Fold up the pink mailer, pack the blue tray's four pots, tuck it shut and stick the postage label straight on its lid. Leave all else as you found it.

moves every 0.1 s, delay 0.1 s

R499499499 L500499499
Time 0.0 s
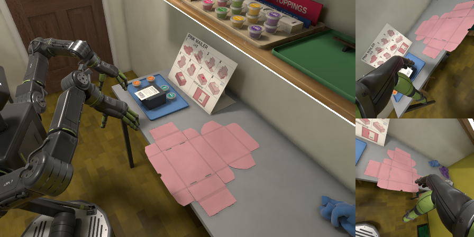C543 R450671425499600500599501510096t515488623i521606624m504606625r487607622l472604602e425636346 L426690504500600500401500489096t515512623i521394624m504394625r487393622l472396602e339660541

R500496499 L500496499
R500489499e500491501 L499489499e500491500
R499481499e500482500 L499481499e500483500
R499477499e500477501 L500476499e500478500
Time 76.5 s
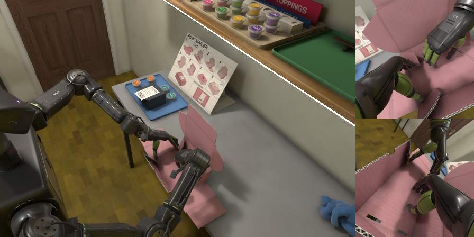C543 R509740426511599508444499583044t515517625i521576626m504576626r487577621l473579609e483709342 L490737444524594474413509452091t513506624i521400626m504399625r487398621l472401605e397669487

Ri500507500 L504501495t503501500i501499500
L494500513t502502500
L487499527
L483498533i500498499
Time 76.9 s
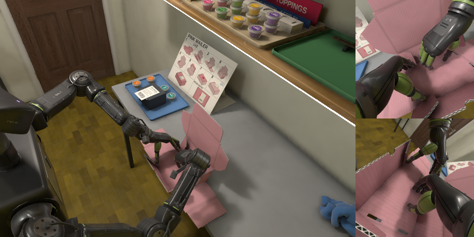C543 R509740425511599508444499583043t515518624i521577625m504576626r487577621l473579609e483709342 L490737445524594474413509452092t516507625i522400626m504399625r487398621l472401605e399670486

Ri500505501e496508499 L483497532t499497500i500500499m500504500r500505500l500512504e472491511
L484495528500504501500t499489500i499508499m500512500r500513500e476485508
L485491524501508502500t499489500m500512500r500513500e476482507
L489486515502514503500t499490499i500506498m500511500r500505500e484477503
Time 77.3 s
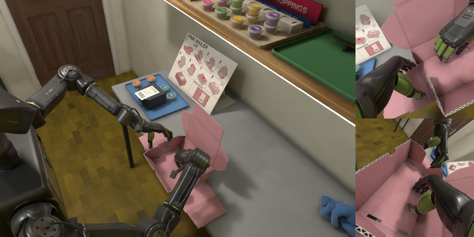C543 R509740425511599508444500583043t515518624i521577625m504576626r487577621l473579609e483709342 L482734457523594473411509456078t516500625i521407627m504408625r487408621l472412609e387666491

Rt503505500 L493483505502519504500t499497499i500508499m500505500r500505500e494467498
L495481501502521504500t500496500i500505500m500503500e500466495
L496481501502520503500i500501500e497479497
L496482500502519503500t501486499i500505500m500504499e492500502
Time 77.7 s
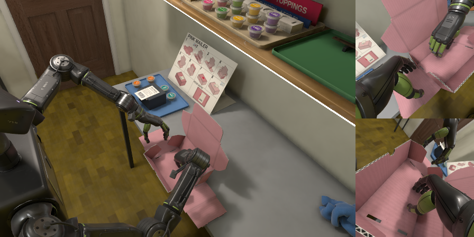C543 R509740425511599508444499583043t515518624i521577625m504576626r487577621l473579609e483709342 L477726460511595472402506482063t515493624i521414625m504415625r487414621l472413609e383653491

Ri500505501 L495483499502519503500t500499500i500501500m500501500e491515505
L494479500502523504500t500502500i500501500m500499500
L493476499502527504500
Rt503506499 L496483498501519503500m500499500
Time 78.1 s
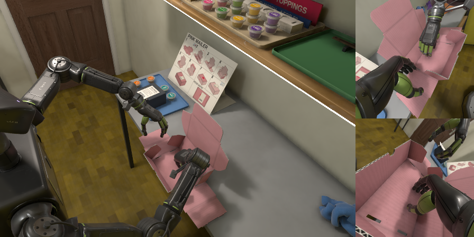C543 R509740426511599508444499583044t515517625i521576625m504576626r487577621l473579609e483709342 L474717460498597474401502513059t515490624i521416625m504416625r487415621l472413609e380656492

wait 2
L501501501
hold
Ri500506501
Rt503507500
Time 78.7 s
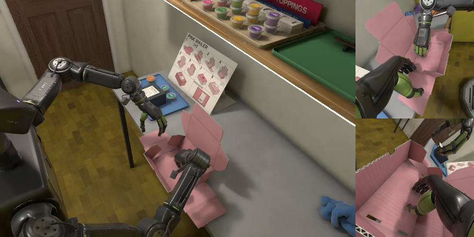C543 R509741426510599509444499583044t515517624i521576625m504576626r487577621l473579609e483709342 L473715460494597475403500524060t515491624i521416625m504416625r487415621l472413609e381657492

L501501501
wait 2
R500519499499501500500 L504500498508508494500t500495500i500505500m500505500r500505500l500506500
R499519498499501499500t503507500 L506499494516515488500m500510500r500510500
R499519498499500498500i500507501 L507499492518517486500t500495500i500505500m500505500r500505500l500506500
R499519499499500499500 L508500493519516486500t500496500i500505500m500505500r500505500l500505500e500494499
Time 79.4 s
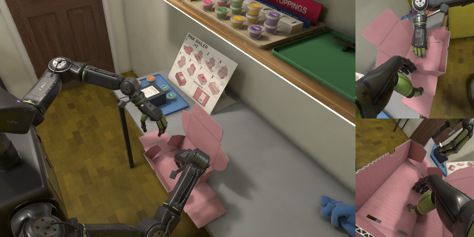C543 R508740425512599509444499583044t515517624i521576625m504576626r487577621l473579609e483710341 L475714458503600491408506538050t515487624i521420625m504422625r487422621l472419609e381656492

R500519499499501499500t503507500 L508500494519516485500t500496500i500505500e499493499
R500519499499501498500 L507499493519517486500t500496500
R500518499500500498500 L506500494519517486500
L507502495519517486500t500492499i500504500m500503500
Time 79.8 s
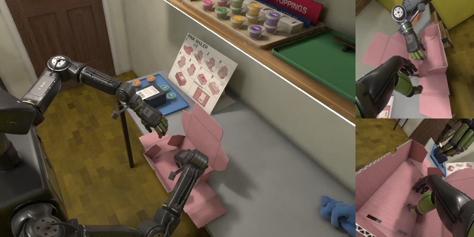C543 R508740425514598511444499583044t515517625i521576625m504576626r487577621l473579609e483710341 L478714456522597514420510560042t515483624i521425625m504425625r487425622l472423609e381654491

R500518499499501499500 L506504496518516486500t500498500i500501500m500501500
R499518499499501498500i501506501 L506504497518516487500t500501500m500499500
R500518499499501498500 L508506498515514488500i500498500
R500518499499501498500 L511509499511511491500m500499500
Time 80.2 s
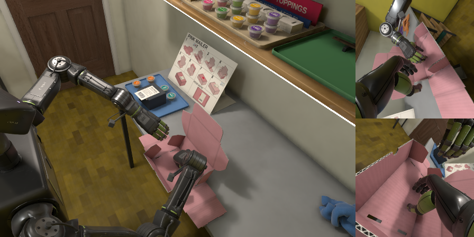C543 R508740425517598513444499583043t515518625i521576625m504576626r487577621l473579609e483712339 L481714454547582531440504580037t515479624i521427625m504426625r487425622l472423609e381656492

L514515503507506495500
R500518499499500498500t503505500 L516519507
L515520508e513505497
R500518499498501498500 L514520507
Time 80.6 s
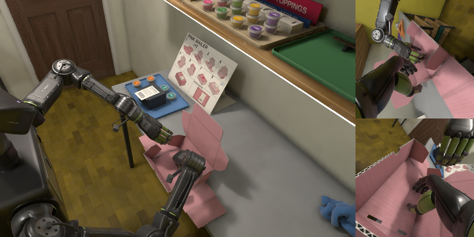C543 R508740425519597515443499582043t515518625i521576625m504576626r487577621l473579609e482713338 L486720455558574535449500586040t515481624i521425625m504425625r487425622l472423609e384660491

R500517499499501498500i500507501 L513518507
R500517499499501498500i500507501 L512518507
R500517499498501498500t503504499 L512517507
R501517499498500498500 L511516505t500495500i500505500m500505500r500505500l500506500
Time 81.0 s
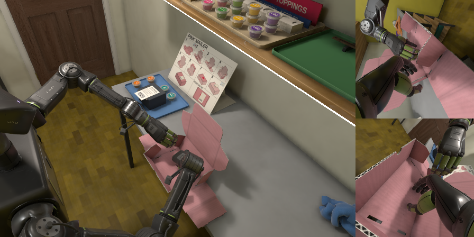C543 R508740425523596517444499583042t515518625i521576625m504576626r487577621l473579609e482714336 L492729458558574535449500586040t515481624i521425625m504425625r487425622l472423609e391663489

R501517499499501498500 L507510502
R501517498499501498500t502501499 L504504499i500505500m500505500r500505500l500506500
R501516499498501498500i500508501 L503501499t500496500i500505500m500505500r500505500l500505500
R501516499498501497500t502500500i501508501 L503500498i500505500m500505500r500505500l500505500
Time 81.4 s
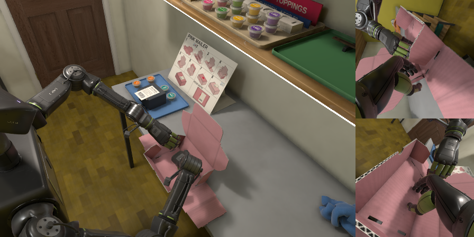C543 R508740425524595519443498582040t516520624i521576625m504576626r487577621l473579609e482715335 L495732459558574535449500586031t515476624i521430625m504430625r487430622l472429609e393664489

L503500498t500496500i500505500m500505500r500505500l501505500
R501516498497501497500t501499501 L502500497t499496500i500505500m500505500r500505500l501505500
R501516499498501497500i501509502 L502500498t499496500i500505500m500505500r500505500l500505500
Rt500498501i501510502 L502501498t500496500i500505500m500505500r500505500l500504500
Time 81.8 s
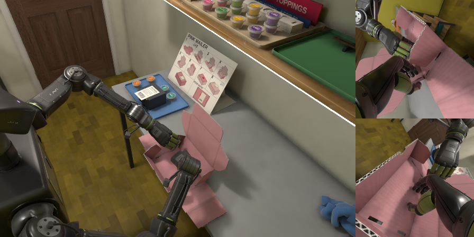C543 R507740425527594520443499582040t516520624i521575625m504576626r487577621l473579609e481716334 L495732458558574535449500586019t515471624i521438625m504438625r487437622l473436609e394665488

R502515498498501498500 L503501498t500496500i500505500m500505500r500505500l500504500
R502516498498501497500t500497500i502511501 L503501497t500495500i500505500m500505500r500505500l500505500
R502516499498501497500i502511501 L503501497t500495500i500506500m500505500r500505500l500505500
R502515499497501497500t500497500i502512501 L503501497t500495500i500506500m500505500r500505500l500505500
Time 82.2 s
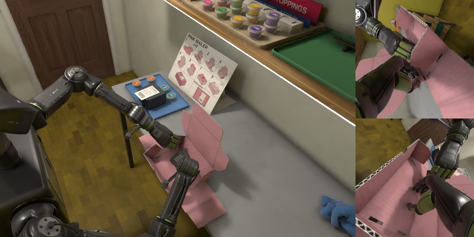C543 R507740425530593523443498582041t516519624i521575625m504576626r487577621l473579609e481717332 L496732456558574535449500586008t515467624i521444626m504444626r487444622l472442609e395666488

R502515499497501497500t500498500 L503501498t500495500i500505500m500505500r500505500l500504500
R502515499498502497500t499500500 L502501498t500495500
L501503497t501494498i500504498m500501499r500506500l500505500
Ri502512501 L500505496t502483493i499510496m500504497
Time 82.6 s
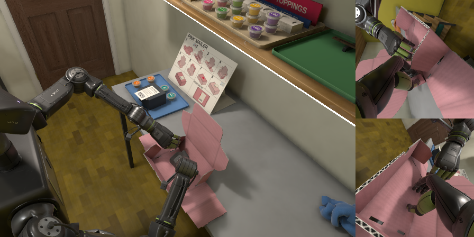C543 R507740425532592524443498582044t516517624i521575625m504576626r487577621l473579609e480717332 L497732455558574534449500586000t515464625i521448626m504448626r487448622l472447609e396667488

L499506495t504473487i498515493m500506496r501504498
L499506494t504471486i498516492r501506497l501501500
L499505494t504471487i500517492m501507497l502502499
R502515500496501499500 L498505494r501504498l501502499
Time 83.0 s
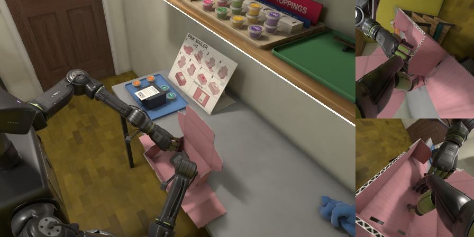C543 R507740425532592524444498583044t515517624i521576625m504576626r487577621l473579609e480717331 L496734453558574535449499586000t514461624i519449625m503450624r487451622l472450609e396670488

L498507494m501505498r501503499
L498509494
Ri501513501 L498510494
L499511495
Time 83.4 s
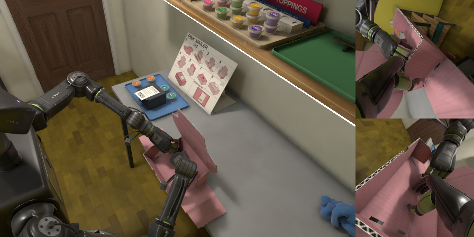C543 R507740425532592524444499583043t515517624i521576625m504576626r487577621l473579609e480717331 L496736452558574535449499586000t515462624i523448626m504451624r487453621l473452608e395672488

L499512496
L499513497i496519491
R502515500 L501512498m500503499r501502499
Ri502513501 L501513498
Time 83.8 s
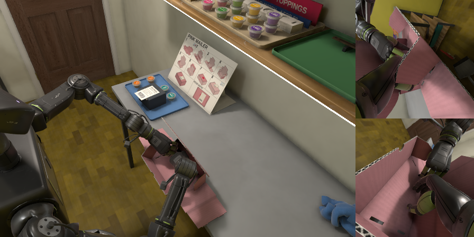C543 R507740425532592524444499583043t515517624i521576625m504576626r487577621l473579609e480717331 L495739451558573535448500586000t515462624i523447626m504451624r488455621l473452608e395676488

L500513498
Li496518492m500505497
hold
Ri503514501
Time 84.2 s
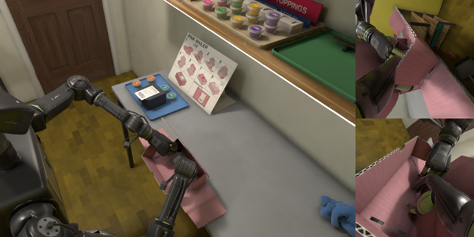C543 R507740425533591524444499583044t515517624i521576625m504576626r487577621l473579609e480717331 L495739451559572536448500586000t515462624i524447626m504452624r488455621l473452608e395677488

hold
R502514500t500495500i503519500m500505500r500505500l500504500
R501506499i503520499 L500514497499498503500
R500497499497501500500t500501500i501508501m500498500r500497500l500497500 L501513497498496503500
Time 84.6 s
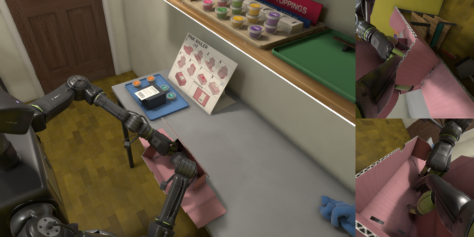C543 R508740424533592523444500583052t515514624i521582626m504580626r487581621l473582609e480717331 L495739450558573537447500585000t516463624i526449626m504452624r489456620l473452608e394678488

R496487498502505503500t501510499i500493500m500494499 L500513497499495503500
R495478494508511507500t501519498i499479499m500492499 L500513498499494502500
R493475490512516511500t502526494i499479497m500493498 L500513498499494502500
R491475489515519513500t499496501i500499500m500501500 L500513498500495502500
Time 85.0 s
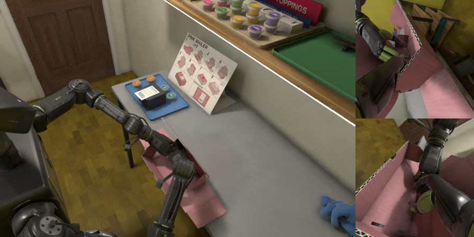C543 R505732423527592527458486590023t516532622i521569624m504571625r487576621l472577609e479720327 L496739450554573541439501579000t516463624i526450626m504452624r488455621l473452608e394682487

R491476489516520514500m500503501 L500513498500495502500
R491476489516520514500t499490503i500503501m500501501r500494500l500495500 L500513499499494502500
R492476491516520513500t500503500i500496500m500498500 L500513499499494502500
R494479493517521511500t500502500i500496500m500496500r500496500 L499513499499494502500
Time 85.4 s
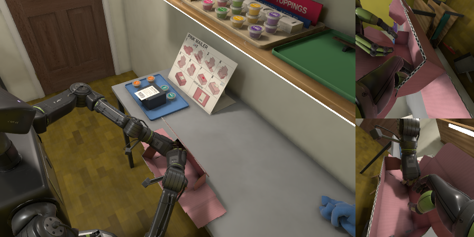C543 R500723419520589540487461591034t515523624i521572625m504573625r487572621l472574609e473726320 L496739450551573545433501574000t515463624i526450625m504452624r488454621l473452608e395685486

R495483497518522506500t500506499i500498500m500498500e464527501 L500513499499494502500
R497487499518523501500t500499500m500498500e455529508 L500512499499494502500
R499488500517523499500t500498500e454525510 L499512499499494502500
R499489501517523499500e459519509 L499512499499494502500
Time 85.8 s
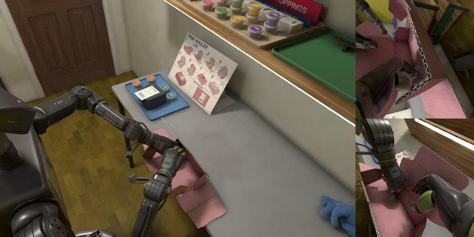C543 R499715419530578555520438576028t515527624i521569625m504570625r487570621l472572609e458737320 L496739450547573550426501568000t515463624i525451625m504452624r488453621l473452608e396688485

R499489502518524499500e459517512 L499512499499493503500t504470486i494514493r500503498
R500488503517522498500e462513518 L499512499499494502500
R510486509510513498500e494501515 L499511500499496502500
R520485515503504499500e529489509
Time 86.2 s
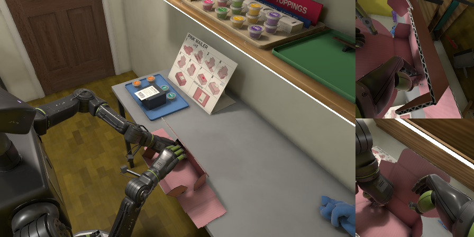C543 R500709420550562560540422548030t515524624i521569625m504570625r487570621l472572609e441744325 L496739450542573553421501561000t513462624i522450625m504450624r487451622l472451609e398690483

R527487517e544482504
R529490517e543480502
R529493517e536480503
R528497517e526484507
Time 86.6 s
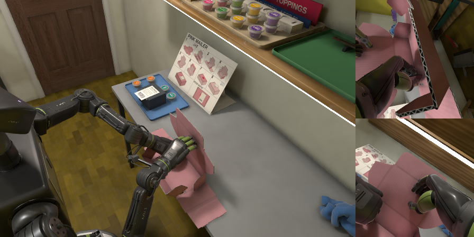C543 R513703428552562559540421547030t515524624i521569625m504569625r487568621l472572609e460736329 L496739450542573554420501560000t512462624i522450625m503450624r487451622l472451609e398690483

R527501516e520486508
R526503516r500502501e520485505
R522504513e516488504
R516505509r500503501
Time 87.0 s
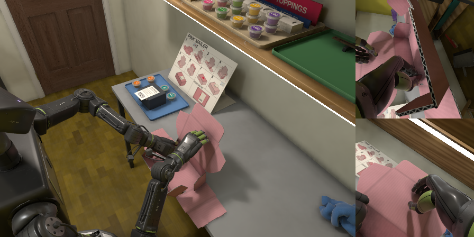C543 R524705435552562559540421547030t515524624i521569625m504569625r487568621l472572609e468730332 L496739450542573554420501560000t512462624i522450625m503450624r487451622l472451609e398690483

R508504505
R501500501r500503501
R490497494r500503501
R480494487
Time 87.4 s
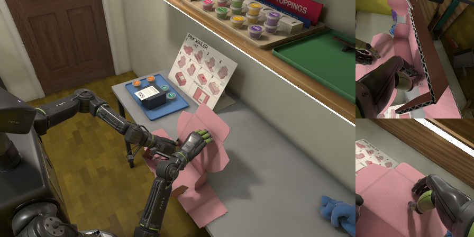C543 R524705435552561559540421547030t515524624i521569625m504569625r488571622l472572609e468730332 L496739450542573554420501560000t512462624i522450625m503450624r487451622l472451609e398690483

R475493484
R477494485
R486496491
Rr500499500
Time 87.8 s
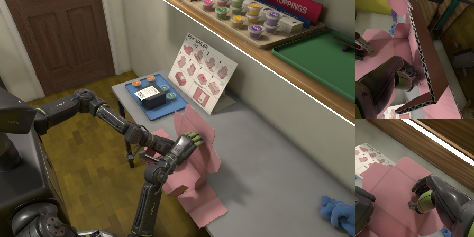C543 R515702429552561559540421547030t515524624i521569625m504569625r488572622l472572609e464733328 L496739450542573554420501560000t512462624i522450625m503450624r487451622l472451609e398690483

R499500500
Rr500498499
R500501497
R504506482499500501500
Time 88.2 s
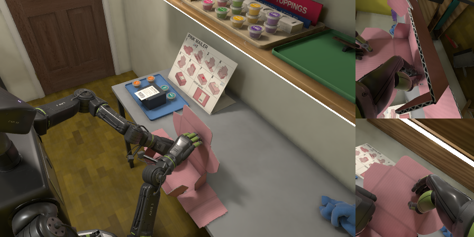C543 R515702429552562559540421547030t515524624i521569625m504569625r488570622l472572609e464733327 L496739450542573554420501560000t512462624i522450625m503450624r487451622l472451609e398690483

R507512465499501502500
R509517458498502502500
R510520460497502502500
R512525465496502504500
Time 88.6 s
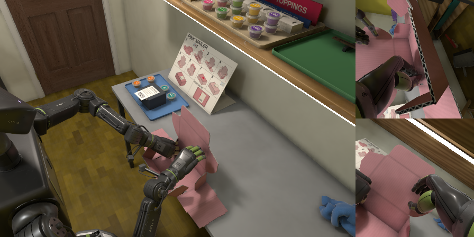C543 R519710412551565556543424548030t515524624i521569625m504569625r488569621l472572609e463734310 L496739450542573554420501560000t512462624i522450625m503450624r487451622l472451609e398690483

R514529470496503505500e496495467
R516533475495503505500e496495474
R515536479494503505500e495498482
R511536483494504505500e493501488
